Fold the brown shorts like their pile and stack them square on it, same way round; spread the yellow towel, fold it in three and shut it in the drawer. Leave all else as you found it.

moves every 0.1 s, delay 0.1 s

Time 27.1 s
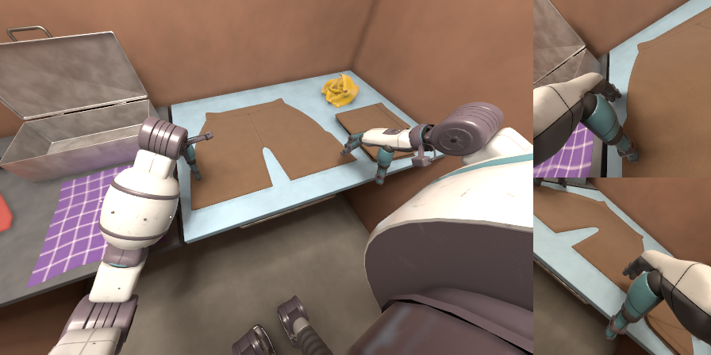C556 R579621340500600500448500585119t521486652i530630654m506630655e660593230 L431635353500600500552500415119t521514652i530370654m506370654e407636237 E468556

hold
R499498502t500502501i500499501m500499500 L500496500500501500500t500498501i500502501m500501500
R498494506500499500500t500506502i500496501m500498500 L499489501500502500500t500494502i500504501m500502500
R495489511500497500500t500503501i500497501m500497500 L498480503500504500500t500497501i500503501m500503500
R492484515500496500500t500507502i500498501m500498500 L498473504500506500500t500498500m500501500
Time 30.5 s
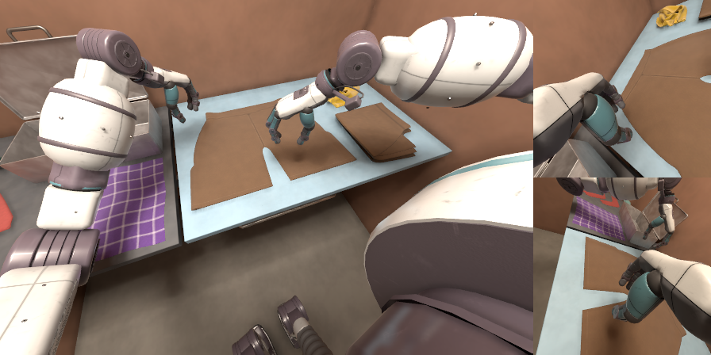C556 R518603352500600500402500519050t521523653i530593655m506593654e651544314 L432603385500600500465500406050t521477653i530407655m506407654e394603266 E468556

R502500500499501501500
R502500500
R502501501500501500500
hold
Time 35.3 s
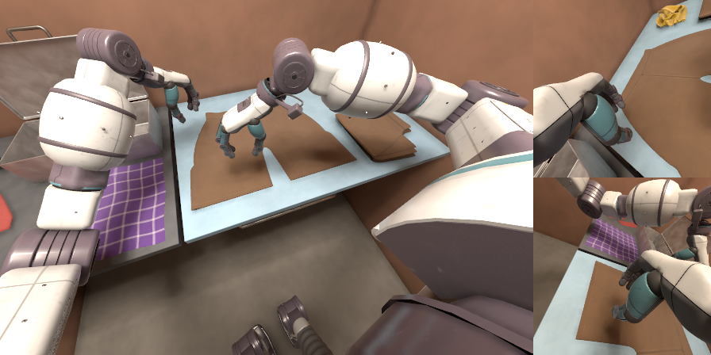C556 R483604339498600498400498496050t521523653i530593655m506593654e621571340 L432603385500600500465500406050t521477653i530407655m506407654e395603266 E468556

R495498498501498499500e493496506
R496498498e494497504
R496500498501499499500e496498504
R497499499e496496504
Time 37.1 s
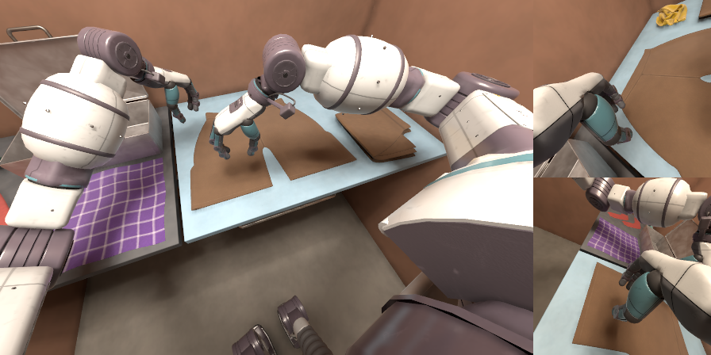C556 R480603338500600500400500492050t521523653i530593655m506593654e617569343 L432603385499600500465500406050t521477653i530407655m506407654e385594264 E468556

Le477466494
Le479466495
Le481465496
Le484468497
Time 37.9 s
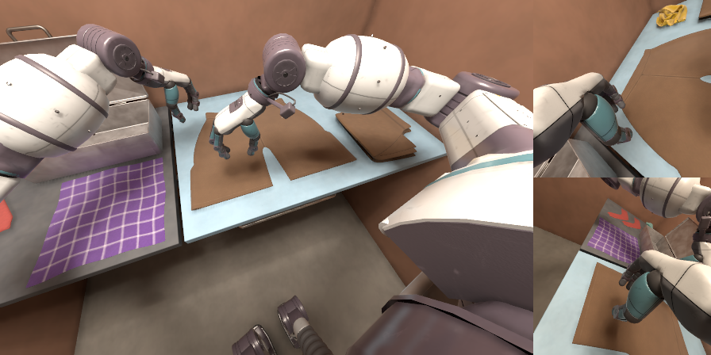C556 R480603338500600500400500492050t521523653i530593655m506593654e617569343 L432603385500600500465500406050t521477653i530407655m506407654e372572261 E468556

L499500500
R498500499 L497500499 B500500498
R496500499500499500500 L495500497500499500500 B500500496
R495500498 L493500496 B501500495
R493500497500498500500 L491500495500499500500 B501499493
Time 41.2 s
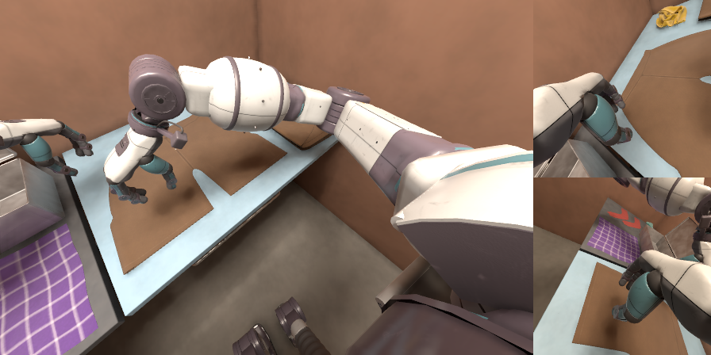C556 R430603305500600500412500453050t521523653i530593655m506593654e551584357 L367603328500600500505500400050t521477653i530407655m506407654e345566191 E468556

R488500486500496500500 L485500478500496500500 B502499481
R489500487500496500500 L486500479500496500500 B502499483
R489500487500497500500e485498499 L486500480500497500500 B502499484
R489500488500497500500 L488500482499497500500 B501499485
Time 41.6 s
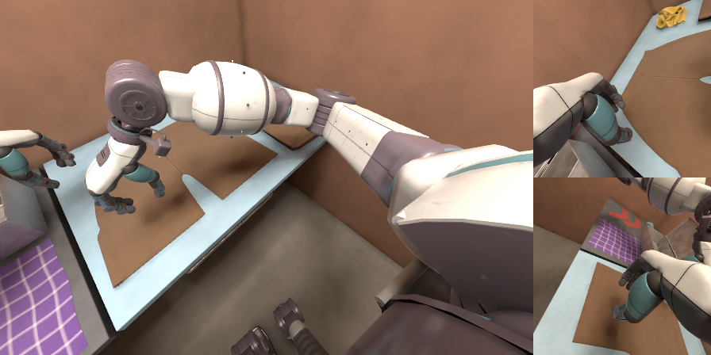C556 R424603299500600500415500448050t521523653i530593655m506593654e543585357 L360603319500600501511501401050t521477653i530407655m506407654e345564180 E468556

R491500490 L490500484499497500500 B501499486
R493500491500498501500 L492500486500498500500 B501499488
R494499492500498501500 L492500487500498500500 B501499490
R495500493500498500500 L493500489500498500500 B501500491
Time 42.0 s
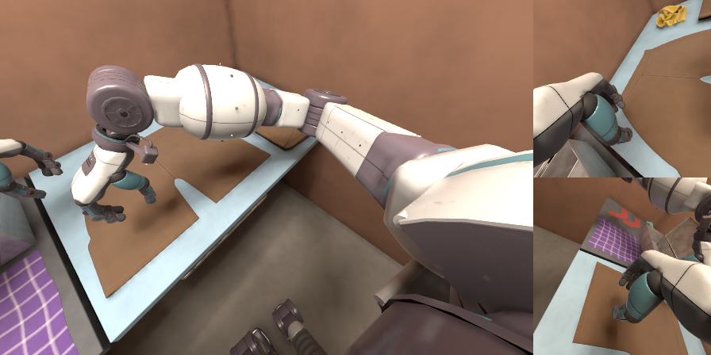C556 R420604295500600500417500445050t521523653i530593655m506593654e537585356 L356604312500600500515500401050t521477653i530407655m506407654e346562173 E468556

R496500494 L495500491 B501500493
R496500496500499500500 L496500494500499500500 B501500495
R497500497 L498500496 B500500497
L499500498
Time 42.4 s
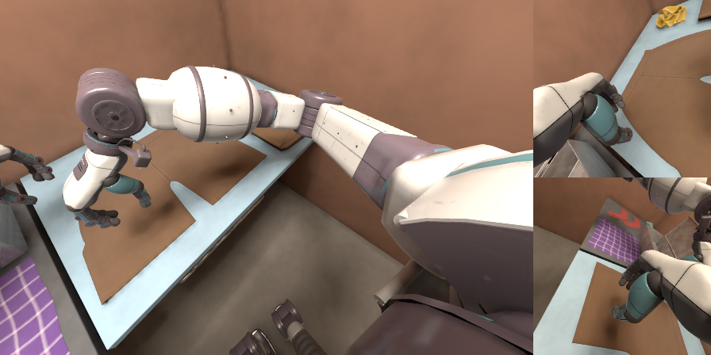C556 R419604293500600500418500443050t521523653i530593655m506593654e535585356 L353604308500600500517500401050t521477653i530407655m506407654e346560169 E468556

hold
hold
hold
hold
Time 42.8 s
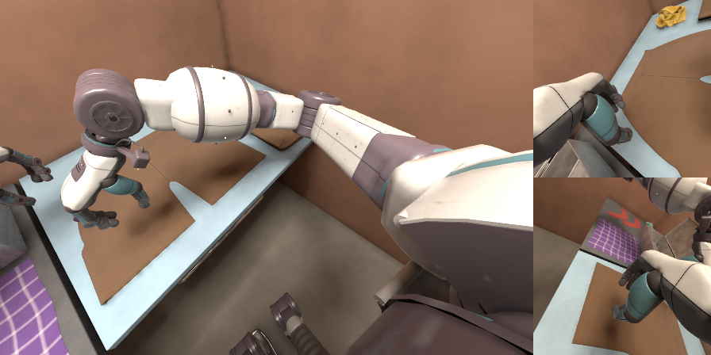C556 R418604292500600500418500443050t521523653i530593655m506593654e534585356 L353604308500600500517500401050t521477653i530407655m506407654e346560168 E468556

E504499
E524495
E556489
E589482
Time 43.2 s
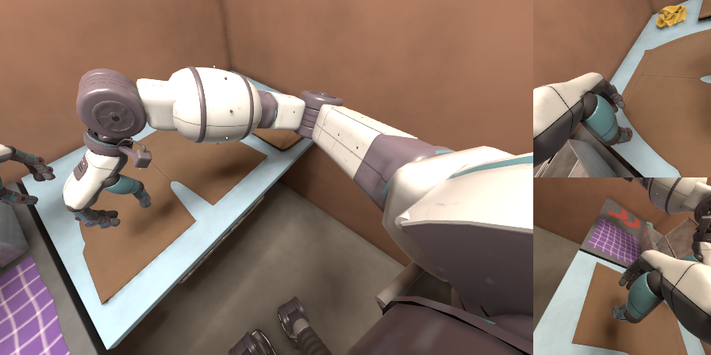C555 R419604294500600500417500445050t521523653i530593655m506593654e537585355 L355604311500600500515500401050t521477653i530407655m506407654e345560171 E469556

E609478
E609478
E588482
hold
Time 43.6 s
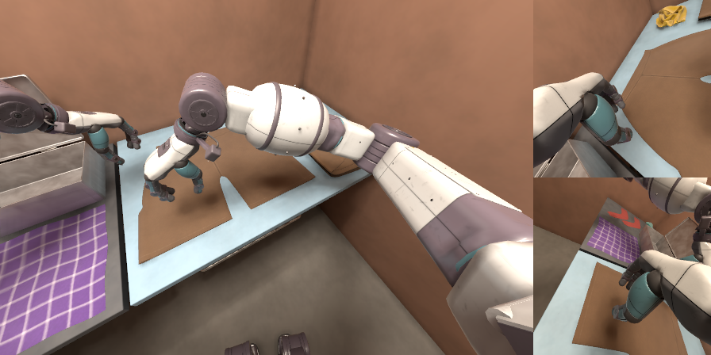C551 R450605319500600500402500481050t521523653i530593655m506593654e582586330 L397605360500600500476500403050t521477653i530407655m506407654e334562235 E492551

hold
hold
hold
hold
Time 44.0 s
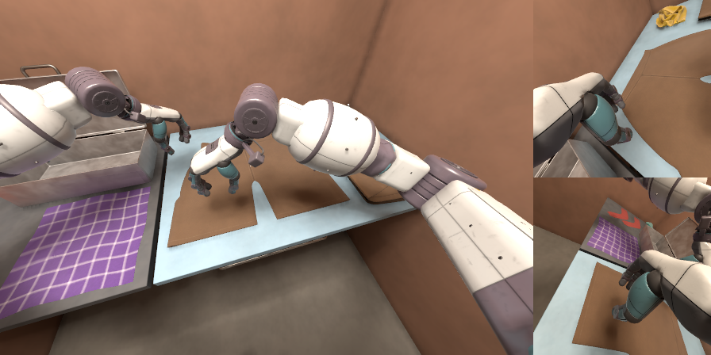C549 R467606327500600500400500499050t521523653i530593655m506593654e599587313 L422606376500600500459500409050t521477653i530407655m506407654e338562265 E503549

hold
hold
R494500497 L501500506500502500500
R487500494500499500500t500501500m500499500 L502500513500504500500
R479502490500498500500 L503502521500507500500t500499500i500501500m500501500
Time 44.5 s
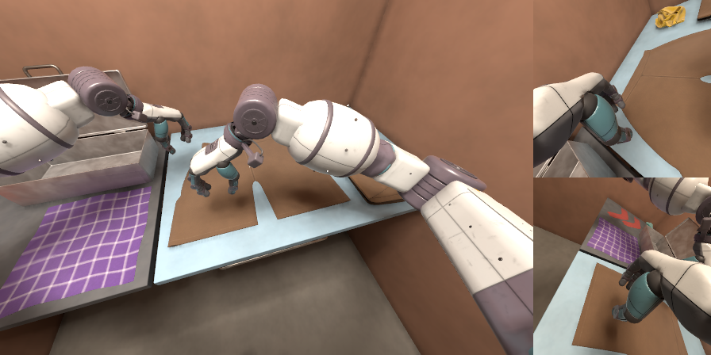C549 R466606326500600500400500500050t521523653i530593655m506593654e598587314 L423606378500600500457500410050t521477653i530407655m506407654e338563266 E503549

R474503488500497500500i500499500 L504504527500509500500i500502500
R470506485500497500500t500503500i500498500 L505506532500511500500t500497500
R468508484500496500500t500501500m500499500 L505508535500513500500t500499500m500501500
R468510484500496500500t500503500i500498500 L506510534500514500500t500497500i500502500
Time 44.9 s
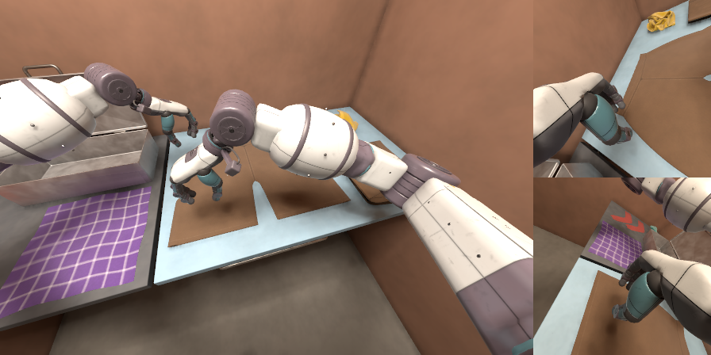C549 R455608320500600500400500495047t521525653i530591655m506592654e589589317 L425608390500600500444500417047t522475653i530409655m506408654e344566275 E503549

R469511485500496501500t500501500 L505512532500513500500t500493499i500505499m500503499
R472514485500497501500t500502500i500498500 L505514529501513500500t500499500i500501500m500501500
R475516487500497500500t500505499i500496499m500498499 L505516526501513500500t500496500i500503500m500502500e519507523
R477517488500496500500t500499500i500499500m499500500 L505517524501513500500t500503501i500499501
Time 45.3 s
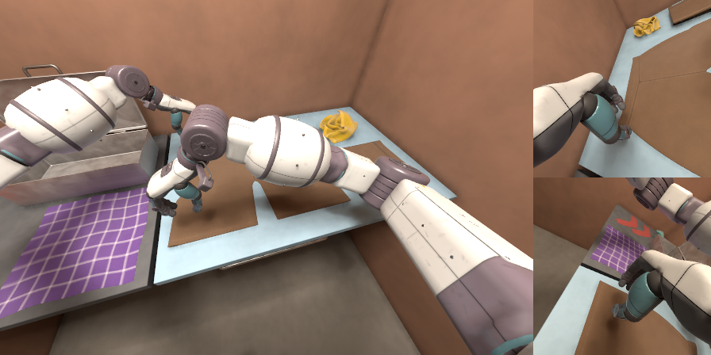C549 R441614313501600500401501490042t522527653i529589654m506591654e574593319 L427614404500600500427500431041t522472653i529411654m506410654e355572289 E503549

R478518489500496501500t500503500i500498500m500499500 L504518523501513501500t500502500
R480520491500497501500t500498501i500502501m500499501 L504521520500513501500
R483522492500497501500 L504522518500513500500t500501500
R486524494e490509496 L503525514500512500500
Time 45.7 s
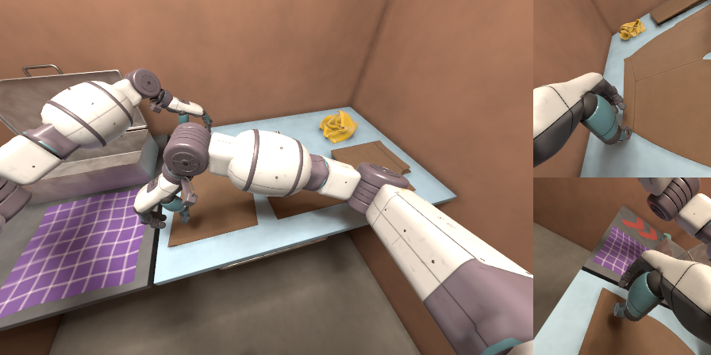C549 R433621310500600500401500485041t522528653i529588655m506590654e568596318 L429621412500600500417500445042t521473653i529411655m506411654e362575296 E503549

R489526494500499500500t500499500 L502526511500510500500
R493522496500499500500 L502523507500507501500
R496517498 L501517504501505501500
R498508499 L500509502
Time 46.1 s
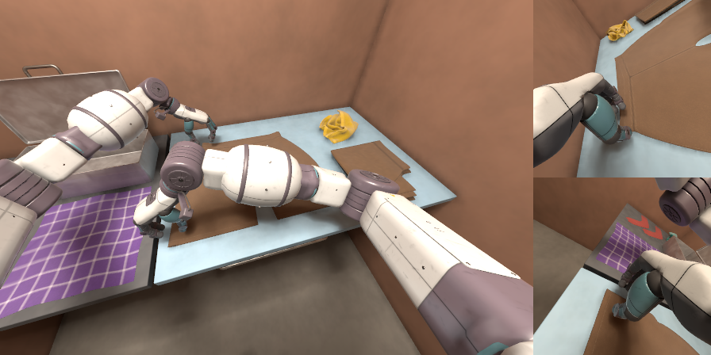C549 R429631308501600499401500483042t521527653i529589655m506590655e564600317 L430631416500600500410500456042t521474653i529411655m506411654e369580302 E503549

L499503501500501500500
hold
R500500500
R500501500
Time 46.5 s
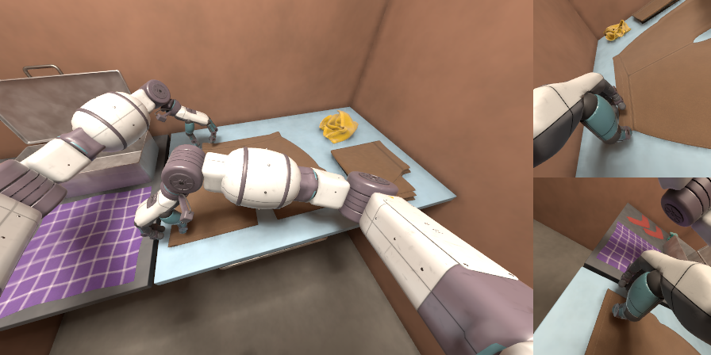C549 R429632308500600500401500483043t521527653i529589655m506590655e564602316 L430633416500600500409500458042t521474653i529411655m506411654e371581303 E503549

R500504501 L500504499
R500508501 L500507498
R500510500501500500500 L500509497
R500510500 L500508497
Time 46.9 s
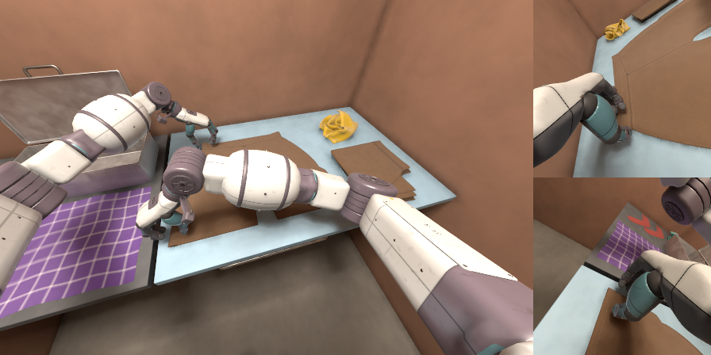C549 R429635308500600500401500483043t521527653i529589655m506590655e564603315 L430635416500600500409500458042t521474653i529411655m506411654e371581302 E503549

R500510501 L499509497
R501510501 L499509498
R500506500
R500502500 L500502500
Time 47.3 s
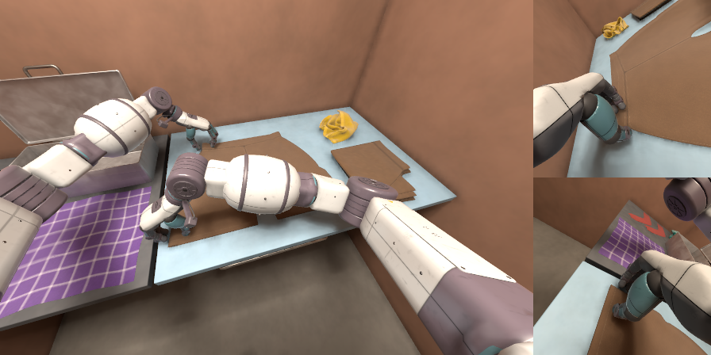C549 R429639308500600500401500483043t521527653i529589655m506590655e565604314 L429638415500600500409500458042t521474653i529411655m506411654e370583301 E503549

hold
hold
R500501500 L500501500
R500502500 L500502500
R500503500 L500503500
